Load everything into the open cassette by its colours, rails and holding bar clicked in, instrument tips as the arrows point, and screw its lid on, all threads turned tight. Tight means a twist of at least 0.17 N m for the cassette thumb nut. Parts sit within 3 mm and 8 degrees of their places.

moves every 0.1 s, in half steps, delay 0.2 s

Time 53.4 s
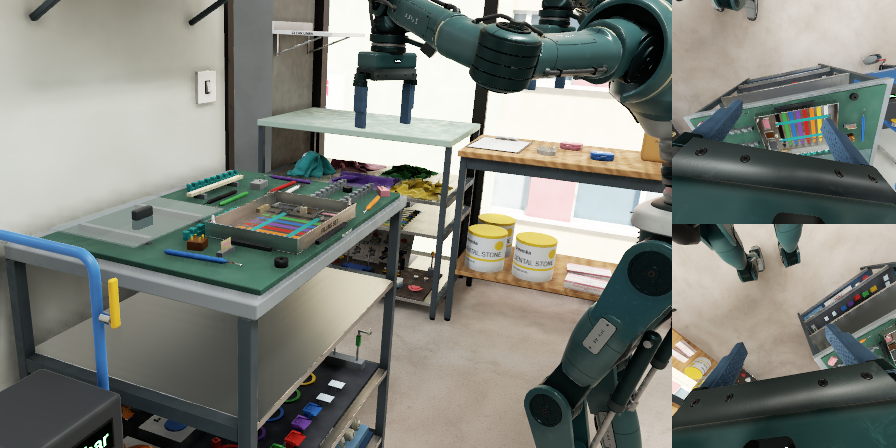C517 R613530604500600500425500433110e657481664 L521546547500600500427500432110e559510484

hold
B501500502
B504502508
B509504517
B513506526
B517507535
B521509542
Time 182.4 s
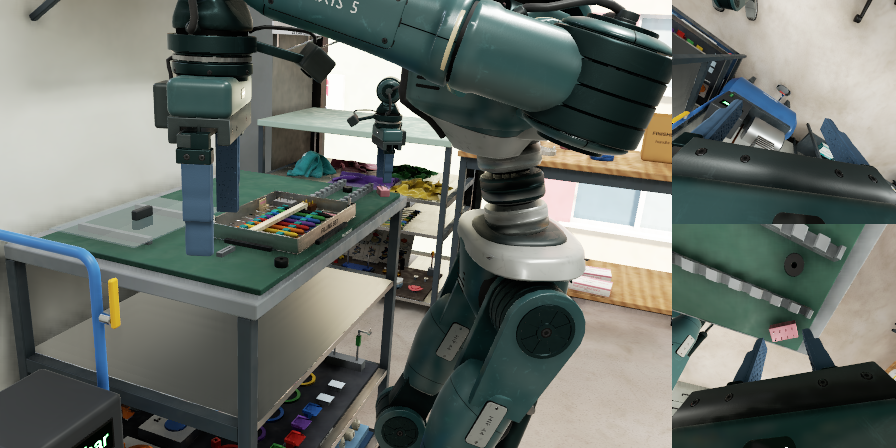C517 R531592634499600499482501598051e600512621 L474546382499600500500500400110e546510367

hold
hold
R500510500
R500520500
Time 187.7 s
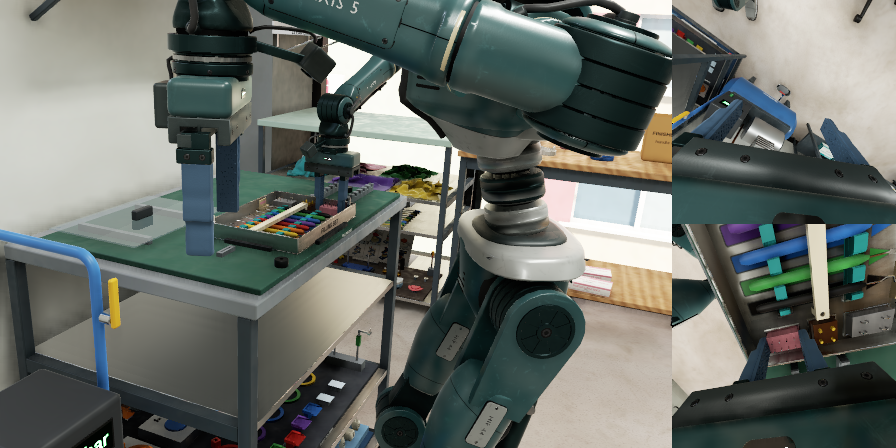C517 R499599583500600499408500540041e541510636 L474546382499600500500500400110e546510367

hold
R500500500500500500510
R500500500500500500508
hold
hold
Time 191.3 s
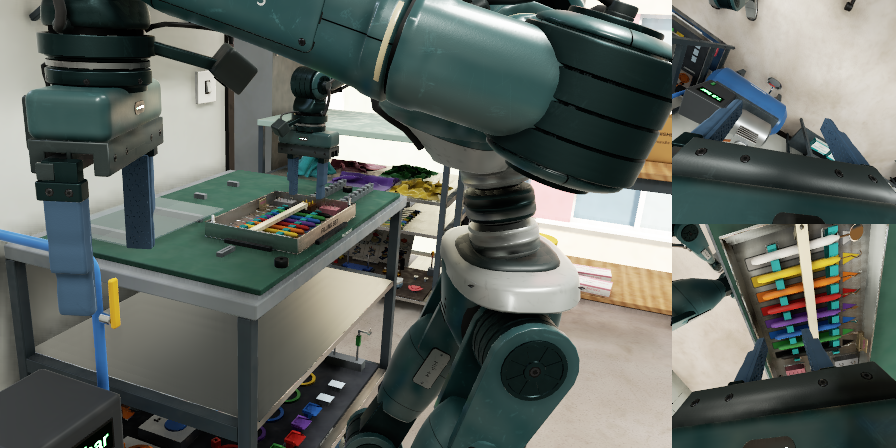C517 R487584556500600499409500541049e537508609 L461546355499600500499500400110e533510340

R484500500
R463500498
R429502495
R400502494
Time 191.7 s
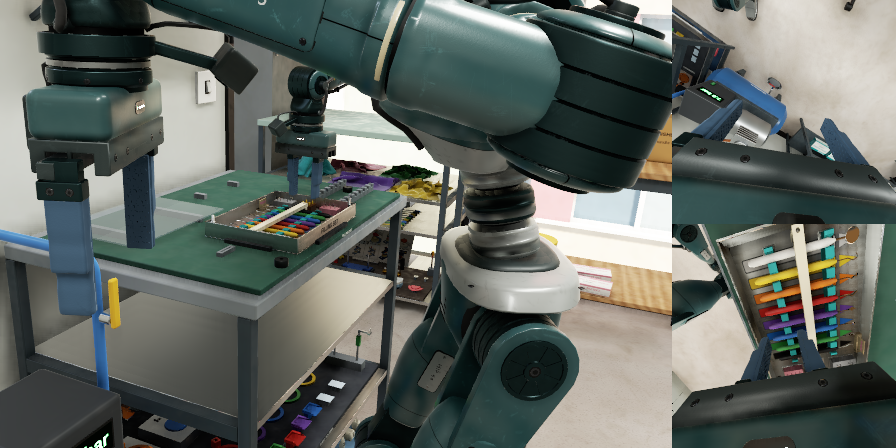C517 R482584556500600499409500541024e533508608 L462546355499600500499500400110e533510340

R384502493
R377502493e400492467
R375502493
R372500494
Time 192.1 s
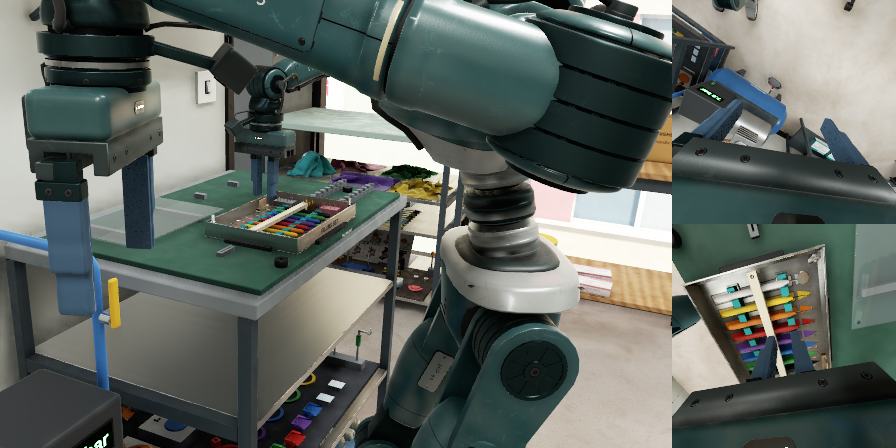C517 R460584555500600499409501541021e513507603 L461546355499600500499500400110e533510340

R374502494
R376504495
R376504495
R378504495502500500500
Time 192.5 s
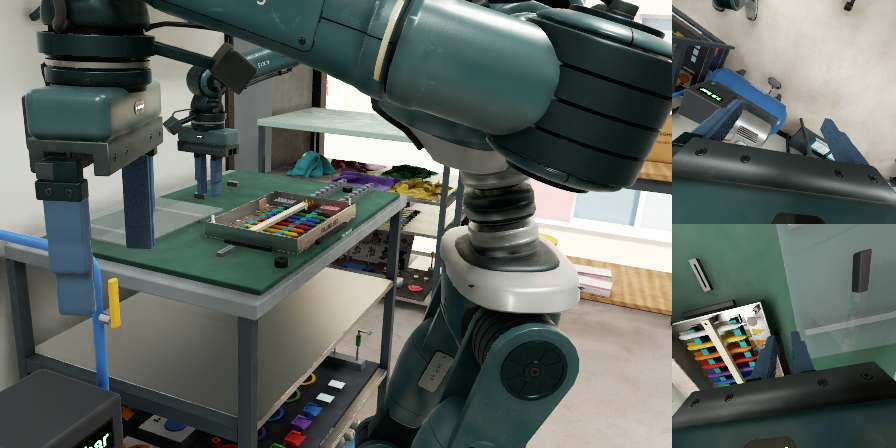C517 R432584554500600499409500541021e493508592 L461546355499600500499500400110e533510340

R392504496
R411508497
R445516500
R476524501
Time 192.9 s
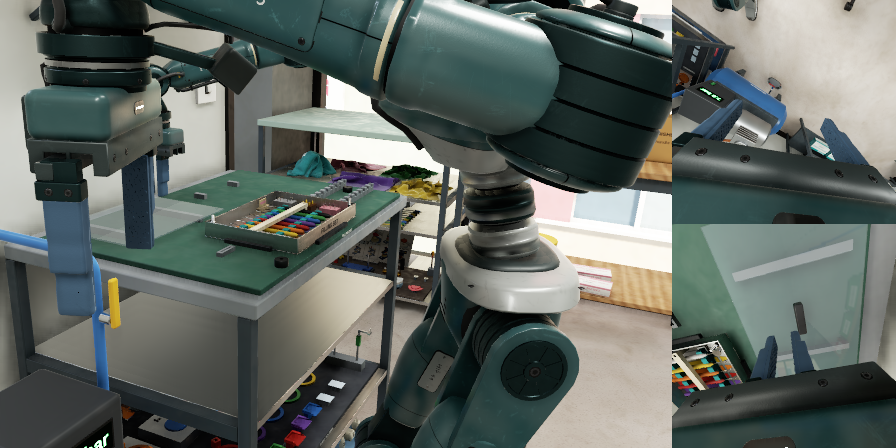C517 R408585553501600499409501541021e478512575 L461546355499600500499500400110e533510340

R493518504
R498508502
hold
hold
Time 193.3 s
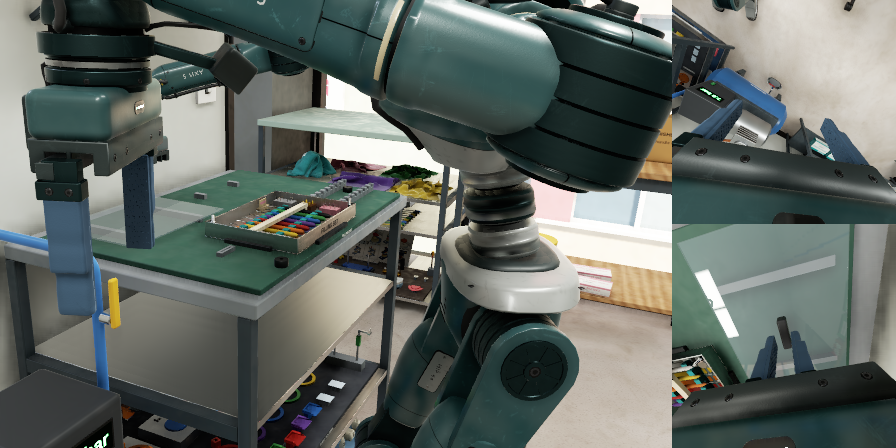C517 R405588553500600500409500541021e475514571 L461546355499600500499500400110e533510340

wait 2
R500512502
R500522502
R500528502
R500526502
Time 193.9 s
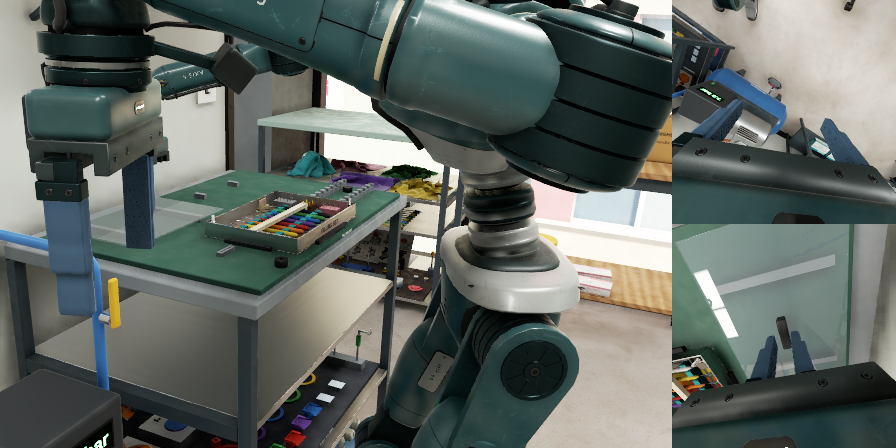C517 R405590554500600500409500541021e475516570 L462546355499600500499500400110e533510340

R500524500
R500520498
R500512500
hold
